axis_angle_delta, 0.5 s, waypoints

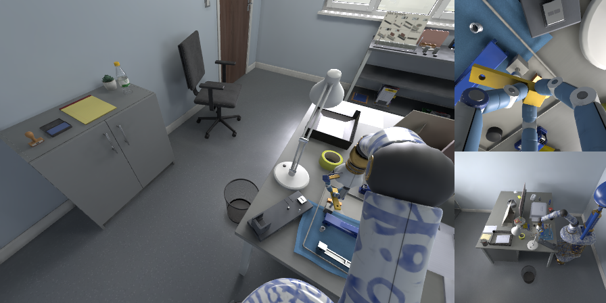R 573 52 124, 2 3 -100, 97 24 3, 14, tips 0 -12 144, 15 6 146, -15 7 145. Base. Head 31 46. Camera 9 193 763, 59 36 -72, 52 -85 0

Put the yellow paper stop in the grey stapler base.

position: -4.6 10.7 -0.9; rotation: 0.05 -0.05 1.00 32.7; gripper: 0.0; thumb: 0.0 0.6 -0.3; index: -2.8 -0.7 -1.7; middle: 2.5 -0.4 -1.3
base: 0.0 0.0 0.0
